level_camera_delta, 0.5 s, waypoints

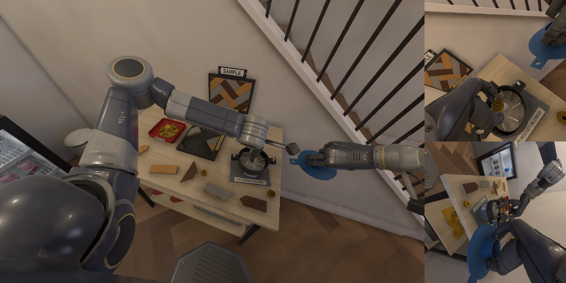R 369 400 278, 8 82 57, -99 0 13, 45, tips 15 15 124, 23 75 125, 6 75 126, -10 43 56, -22 42 51. L 164 439 339, 1 100 0, -46 0 -89, 31, tips 15 -24 124, 24 -70 125, 6 -70 125, -10 -40 66, -21 -38 59. Base. Head 20 47. Camera 557, 0 73 68, 100 0 0

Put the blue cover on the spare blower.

R501500499500499500486t501523496i499489498m501489497r500500500l501499501 L501500500501381501492t500495500i500503500m500504500r500500499l501500500 B500501501 E499500
